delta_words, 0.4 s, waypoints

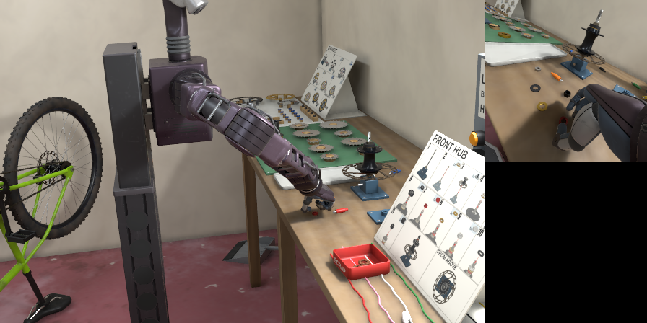R 157 661 1597, -19 92 33, 86 0 51, 15, tips 14 20 90, 14 59 91, 5 37 63, -8 34 56, -18 32 50. Base. Camera 673, -2 30 95, 100 6 0

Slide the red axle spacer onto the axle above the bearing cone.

R right 2 down 12 tipaway 0 close 1t500502500i500498500m500500499r501500500l500500498 B500500500
